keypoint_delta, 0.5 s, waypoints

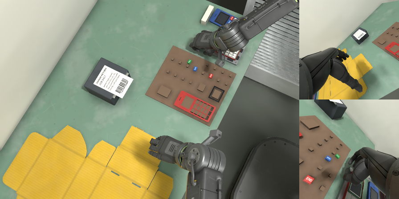R 74 1172 537, 3 100 1, -88 3 47, 5, tips 14 27 90, 15 52 92, 5 36 62, -8 34 55, -18 32 49. L -30 999 168, 0 100 0, 88 0 -48, 81, tips 13 10 103, 18 -89 104, 3 -90 105, -11 -90 102, -24 -88 86. Camera 2010, -9 95 30, 100 9 0

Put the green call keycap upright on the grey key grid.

R464520483490500501489498500t500500500i499500499m500500500r500500500l500500500 L500500500
